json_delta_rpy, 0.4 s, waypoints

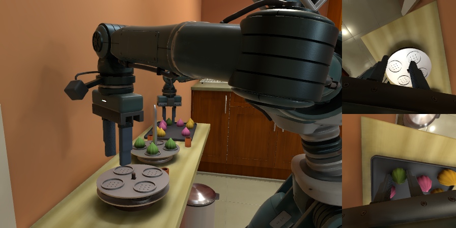R 507 -402 887, 0 1 -100, -90 -45 -1, 32. L 408 358 1004, 2 0 -100, 82 -57 2, 46. Base. Camera 188 800 1188, 24 -95 -21, -97 -25 1

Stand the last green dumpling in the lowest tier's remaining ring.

{"right": {"position": {"x": -1.6, "y": 9.0, "z": 35.1}, "grip": 0.28}}
